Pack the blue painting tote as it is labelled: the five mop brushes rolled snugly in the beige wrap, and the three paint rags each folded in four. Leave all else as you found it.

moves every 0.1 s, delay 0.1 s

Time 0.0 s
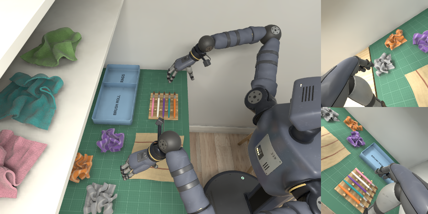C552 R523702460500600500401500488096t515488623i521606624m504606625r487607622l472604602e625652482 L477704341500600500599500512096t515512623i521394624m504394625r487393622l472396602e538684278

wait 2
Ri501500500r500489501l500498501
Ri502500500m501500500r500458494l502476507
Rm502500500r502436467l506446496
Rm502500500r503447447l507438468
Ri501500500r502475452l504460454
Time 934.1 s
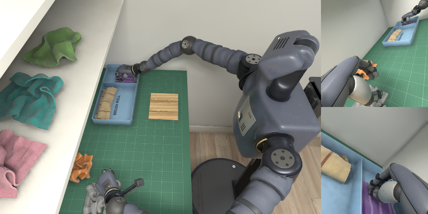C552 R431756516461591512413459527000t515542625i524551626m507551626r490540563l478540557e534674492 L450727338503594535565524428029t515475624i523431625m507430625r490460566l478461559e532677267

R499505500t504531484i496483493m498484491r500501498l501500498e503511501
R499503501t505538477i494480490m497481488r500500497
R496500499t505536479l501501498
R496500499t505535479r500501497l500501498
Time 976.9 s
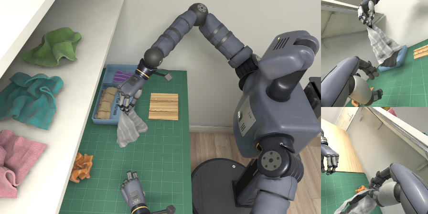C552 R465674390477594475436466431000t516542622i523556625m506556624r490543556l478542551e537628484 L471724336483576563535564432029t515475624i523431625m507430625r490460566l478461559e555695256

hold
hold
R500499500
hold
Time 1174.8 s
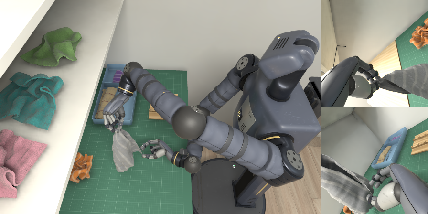C552 R478729372403517484484500599021t515529624i523565626m506565625r490540566l479539560e549733429 L456678369519581444590507542000t516456622i524445624m506447624r490457556l478458551e516629341

R494500502e495496502
R494500502e492495503
R496500502e494496502
hold
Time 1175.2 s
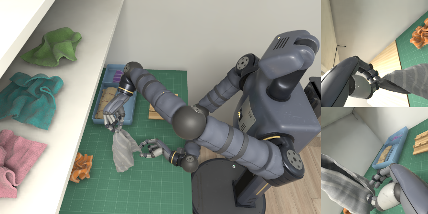C552 R475729373403517484484500599021t515529624i523565626m506565625r490540566l479539560e547731430 L456678369519581444590507542000t516456622i524445624m506447624r490457556l478458551e516629341

hold
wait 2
Rt500503500i500497499m500497500
Rt501504499m500498499r500500499l500500499
Rt500502500i500498500m500497500r499500500l501500500
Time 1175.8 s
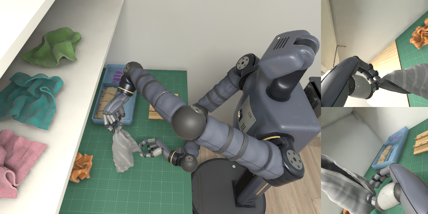C552 R475729373403517484484500599020t515529624i523564626m506565625r490540566l479539560e547731430 L456678369519581444590507542000t516456622i524445624m506447624r490457556l478458551e516629341

Rt500503500i500498500m500499500r500500499l500500499
Rt500500501i500500501r500500501l500500501
Rt500503499i500498499m500498499r500500499l500500499
Rt501508498i500495499m500495499r500500497l500500498
Rt501512496i499493498m500493498l501500497
R500499501r500500497
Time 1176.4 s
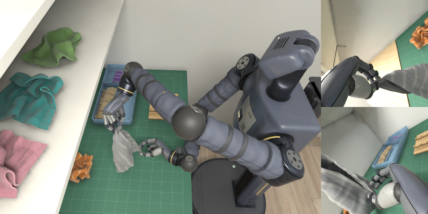C552 R475729373403517484484500599010t515535623i523560625m506561624r490540565l479539559e547731430 L456678369519581444590507542000t516456622i524445624m506447624r490457556l478458551e516629341

Rt500506498r500500497l501501497
Ri500498499
Rt500503499r500500497l500500498
Rt500504499i500497499m500499499r500500497l500500498
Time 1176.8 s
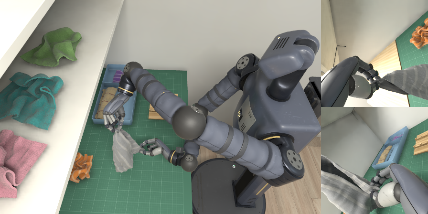C552 R475729373403517484484500599000t516542621i523556624m506556623r490540561l479540555e547731430 L456678369519581444590507542000t516456622i524445624m506447624r490457556l478458551e516629341

R500500501m500499500l500500498
Rr500501497l500501498
Rm500498500l500501498
Ri499496499
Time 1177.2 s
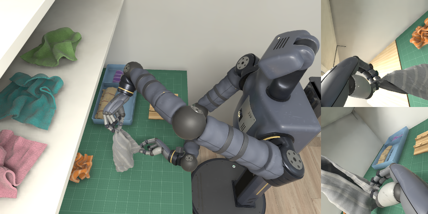C552 R475729374403517484484500599000t516543621i523556624m506555623r490540558l479540553e547731430 L456678369519581444590507542000t516456622i524445624m506447624r490457556l478458551e516629341

Rr499501499l500501499
Rt501504499
Rr500501499
Rr500502499
Rm500498499
Rt501505498i499496499
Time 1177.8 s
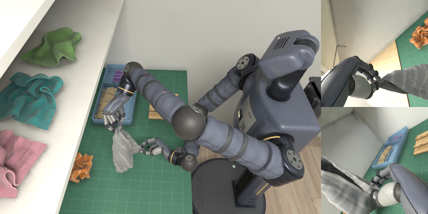C552 R475729374403517484484500599000t516543622i523556624m506555623r490542556l478542551e547731430 L456678369519581444590507542000t516456622i524445624m506447624r490457556l478458551e516629341

hold
hold
Ri500496499
hold
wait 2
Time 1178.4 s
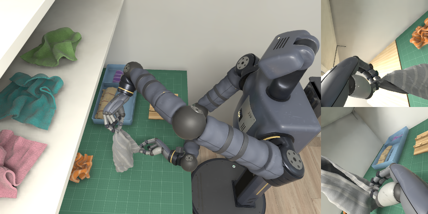C552 R475729374403517484484500599000t516543622i524555625m507555623r490543556l478542551e547731430 L456678369519581444590507542000t516456622i524445624m506447624r490457556l478458551e516629341

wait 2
R501497506502495498500e504504513 L501500498503503502500e498500487
R501494512505489495500e509508526 L501500497506506504500
R501493515506487494500e512508532 L502499495507507505500
R501492514506487495500e511506531 L502498496507507505500
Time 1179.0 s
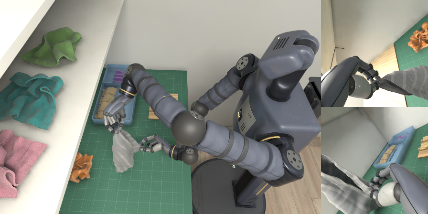C552 R475727376406523475474497596000t516543622i524555625m507554623r490543556l478542551e548733436 L456679368513584448592508537000t516456622i524445624m506447624r490457556l478458551e516628336

R501493514506487495500e506502532 L502499496508508505500
R500493514505486494500m499498499 L502500496508508504500
R500492514505486494500 L502500496507507504500e500501472
R500492514506487495500 L503500496507507505500
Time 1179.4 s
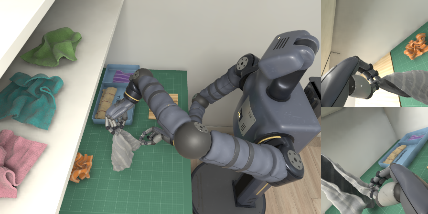C552 R476725382415534459454492589000t516543622i524555625m506554623r490543556l478542551e551734450 L457679367502590457596511527000t516456622i524445624m506447624r490457556l478458551e516625324

R500492514506487495500 L503501496507508505500
R500492513506487494500 L503501496508508505500
R500491513507488495500 L504501495508507504500
R500489514508489495500e493481529 L504502495507507504500
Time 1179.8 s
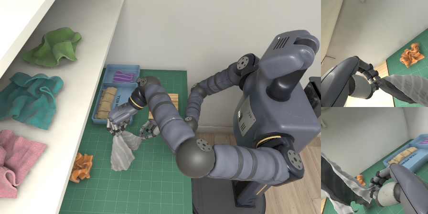C552 R476721387428545447437489577000t516543622i524555625m506554623r490543556l478542551e550729464 L458679366490594468597516518000t516456622i524445624m506447624r490457556l478458551e517625313

R500488514510489495500e491479528 L504503495507507503500
R500487514511490496500e492478525 L505503496507507503500
R500487514512491496500 L506504495507507503500
R500486514512491496500 L507505495507507502500
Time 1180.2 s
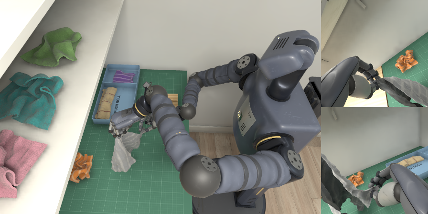C552 R477717393440557444425483564000t516543622i524555625m506554623r490543556l478542551e547720476 L459681364482596479598520509000t516456622i524445624m506447624r490457556l478458551e519627302

R501486513512491496500 L507505495507507502500
R500486513512491496500 L507505495507507503500
R500485513512490496500 L507506495507507503500
R500485512512490496500 L507506495508507502500
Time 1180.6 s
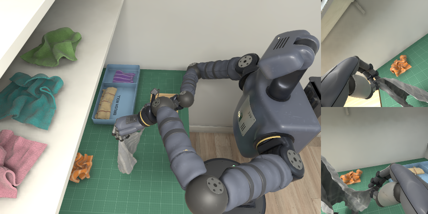C552 R477711399451570449416478549000t516543622i524555625m506554623r490543556l478542551e545710484 L462683363477597492597523501000t516456622i524445624m506447624r490457556l478458551e522630291

R501484510512492497500e492474513 L507506495508507502500
R501483509512493498500 L508508495508507502500
R501482509514494498500 L509510494509507502500
R501481508514495498500 L510510494509507501500
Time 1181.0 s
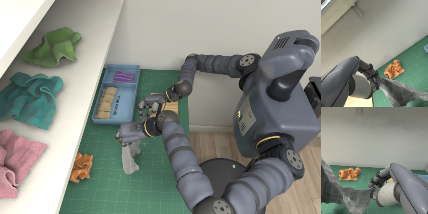C552 R478705404460581457410474534000t516543622i524555625m506554623r490543556l478542551e542700490 L465686361474596506596527493000t516456622i524445624m506447624r490457556l478458551e525635281

R502481506514495498500 L510510494509506501500
R502481505514495499500 L509510495509506501500
R502480506514495499500 L509511495509507501500
R501482505513495499500 L509510495508506501500e515512481
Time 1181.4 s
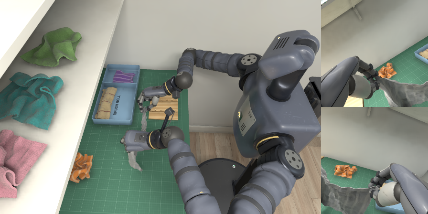C552 R479697407465589473407470521000t516543622i524555625m506554623r490543556l478542551e537690490 L469690359473594521595530488000t516456622i524445624m506447624r490457556l478458551e531643270

R501489503508497499500 L506507497505504500500e509507490
R501496501
hold
hold
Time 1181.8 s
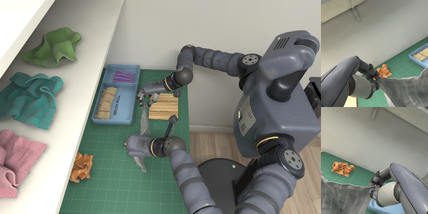C552 R479693409467592481406469515000t516543622i524555625m506554623r490543556l478542551e534685489 L471693359474592529594531485000t516456622i524445624m506447624r490457556l478458551e535647265

hold
hold
hold
R500501500
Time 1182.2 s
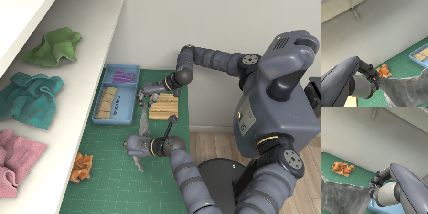C552 R479693409467592480406469515000t516543622i524555625m506554623r490543556l478542551e534685489 L471693359475592528594530485000t516456622i524445624m506447624r490457556l478458551e535647265

hold
hold
hold
hold
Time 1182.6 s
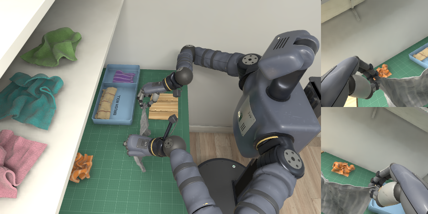C552 R479693409467592480406469515000t516543622i524555625m506554623r490543556l478542551e534685489 L471693359475592528594530485000t516456622i524445624m506447624r490457556l478458551e535647265

hold
hold
hold
hold
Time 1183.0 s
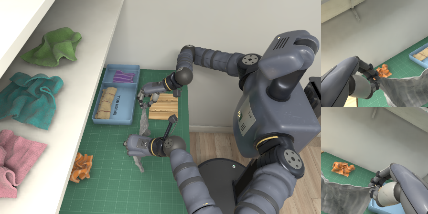C552 R479693409467592480406469515000t516543622i524555625m506554623r490543556l478542551e534685489 L471693359475592528594530485000t516456622i524445624m506447624r490457556l478458551e535647265

hold
hold
hold
hold
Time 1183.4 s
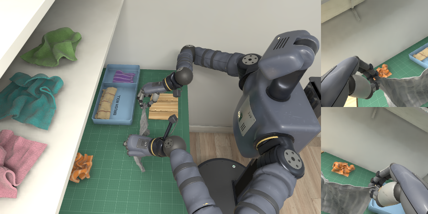C552 R479693409467592480406469515000t516543622i524555625m506554623r490543556l478542551e534685489 L471693359475592528594530485000t516456622i524445624m506447624r490457556l478458551e535647265

hold
L500500500500500501500
hold
R501500500 L501500500
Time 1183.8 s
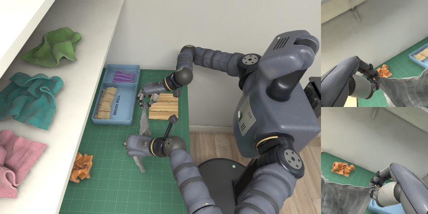C552 R479693409467592480406469515000t516543622i524555625m506554623r490543556l478542551e534685489 L471693359474592528594531485000t516456622i524445624m506447624r490457556l478458551e535647265

R505503499 L504503499500500499500
R510507498 L508507498
R513509498500501499500e501502501 L511509497500501499500
R513509498 L512509497
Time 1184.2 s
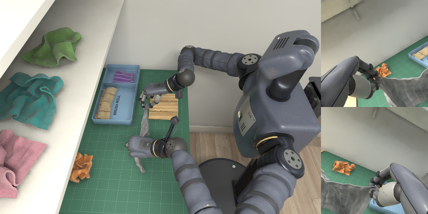C552 R482695408467592480406469515000t516543622i524555625m506554623r490543556l478542551e534686489 L473695358475593528594530485000t516456622i524445624m506447624r490457556l478458551e535648265

R513508498500501499500 L511509497500501499500
R512509499 L511509497
R512509498500501499500 L510509497500501499500
R513509498 L511509498
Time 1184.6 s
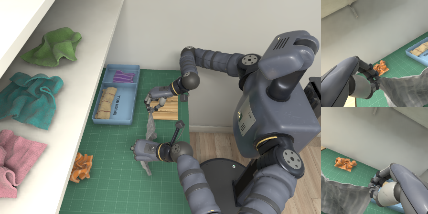C552 R487699408468593481406471517000t516543622i524555625m506554623r490543556l478542551e535688489 L478699357476593529594529484000t516456622i524445624m506447624r490457556l478458551e537650262

R513509498500500499500 L511509498500501499500
R512510499500501499500 L511509497
R508510499500501499500 L507510498e502502498
R504511499 L503512499
